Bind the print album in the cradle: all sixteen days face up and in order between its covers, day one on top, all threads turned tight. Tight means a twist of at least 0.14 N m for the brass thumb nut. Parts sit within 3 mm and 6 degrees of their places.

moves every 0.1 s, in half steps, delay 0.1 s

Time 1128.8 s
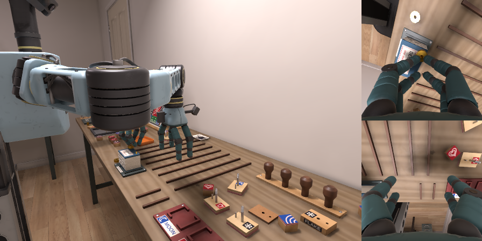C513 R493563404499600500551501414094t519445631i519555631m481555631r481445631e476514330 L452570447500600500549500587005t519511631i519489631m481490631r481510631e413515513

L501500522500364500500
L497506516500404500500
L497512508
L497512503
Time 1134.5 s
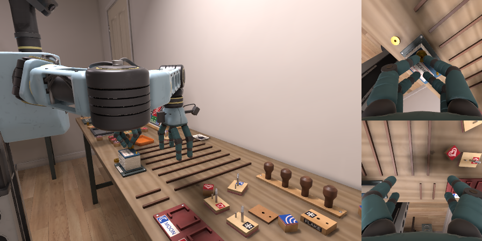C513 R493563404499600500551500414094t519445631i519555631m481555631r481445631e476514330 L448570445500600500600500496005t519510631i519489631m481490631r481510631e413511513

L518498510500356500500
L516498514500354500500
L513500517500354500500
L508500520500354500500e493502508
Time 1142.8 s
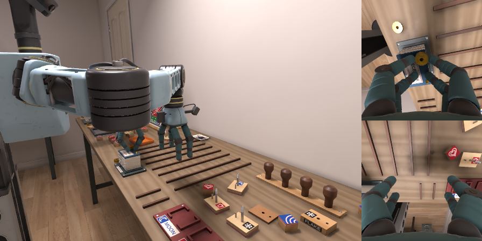C513 R493563404499600500551501414094t519445631i519555631m481555631r481445631e476514330 L449574445500600500595500532023t519519631i519480631m481486630r481514630e414510512

Lt500475487i500538477m500532478r500468478
L496498501500502500500m500526481r500474481
L494498500501516498500t500475488m500527482r500474482
L492498499501532498500t500476488i500537477
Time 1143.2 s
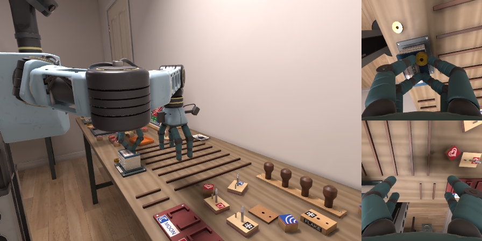C513 R493563404499600500551501414094t519445631i519555631m481555631r481445631e476514330 L449574445500600500595500531016t518516630i519483630m481495627r481505627e414510512

L490498499500544500500
L489498500500548500500
L489500500500548500500
L489500500500548500500
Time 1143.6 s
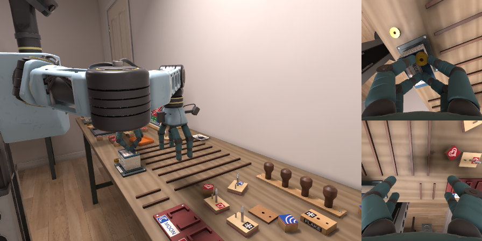C513 R493563404499600500551501414094t519445631i519555631m481555631r481445631e476514330 L448574445500600500600500510016t519516630i519483630m481496627r481505627e414510512

L489498502500548500500
L489498502500550500500
L489498502500550500500
L490498503500548500500
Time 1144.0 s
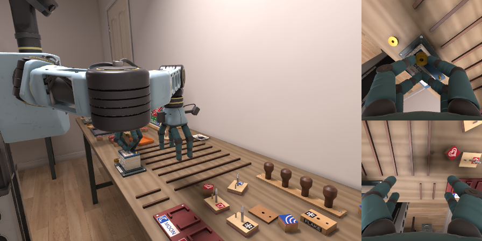C513 R493563404499600500551501414094t519445631i519555631m481555631r481445631e476514330 L447574445500600500598500480016t519516630i519483630m481496627r481505627e413510513

L490498503500548500500
L490498505500548500500
L490498505499550497500
L492498506499550497500
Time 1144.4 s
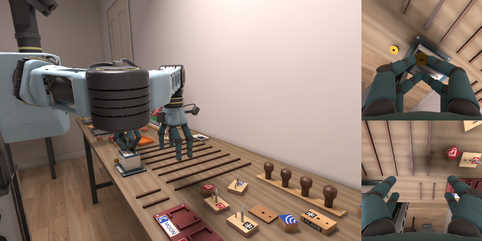C513 R493563404499600500551501414094t519445631i519555631m481555631r481445631e476514330 L446574445499600500588501453016t519516630i519483630m481496627r481505627e413509513

L492498506500548500500
L492498506500548500500
L491498507500548500500
L493498508500548500500
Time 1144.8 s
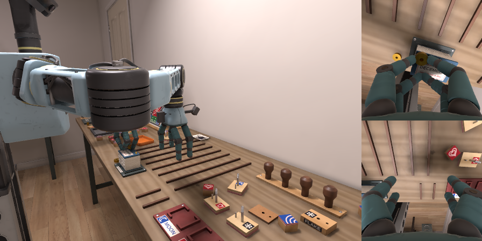C513 R493563404499600500551501414094t519445631i519555631m481555631r481445631e476514330 L444574446500600500570500429016t519516630i519483630m481496627r481505627e412509515

L493498508500548500500
L494498506500548500500
L495498509501550498500
L495498509501550498500i500538476m500526481
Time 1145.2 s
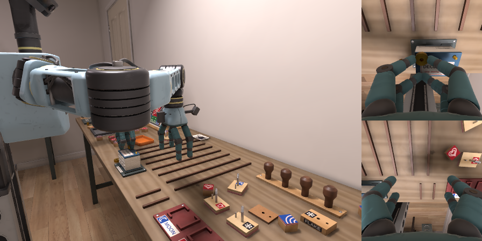C513 R493563404499600500551501414094t519445631i519555631m481555631r481445631e476514330 L444574447499600500547500412016t519516630i519483630m481496627r481505627e411509516

L495498509500550500500
L495498509500548500500
L497498509498548499500
L497498508498548499500
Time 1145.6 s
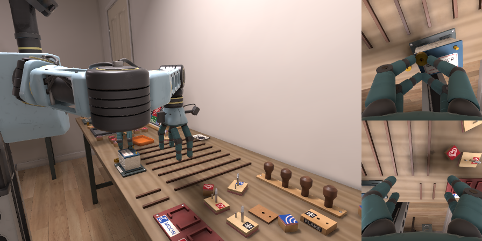C513 R493563404499600500551501414094t519445631i519555631m481555631r481445631e476514330 L443574449499600500518500402016t519516630i519483630m481496627r481505627e410508517

L497498508500548500500
L497498508500548500500
L499498508500548500500
L499498508500550500500e496490505
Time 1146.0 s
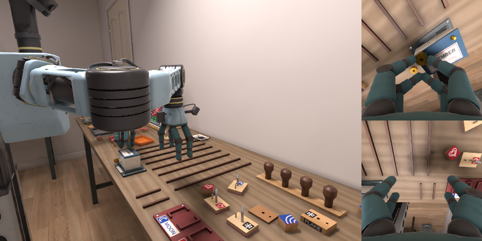C513 R493563404499600500551500414094t519445631i519555631m481555631r481445631e476514330 L443574450499600500489500401016t519516630i519483630m481496627r481505627e410508517

L501498509501550498500
L501498509499548497500
L500498506498538499500
L501498504500528500500
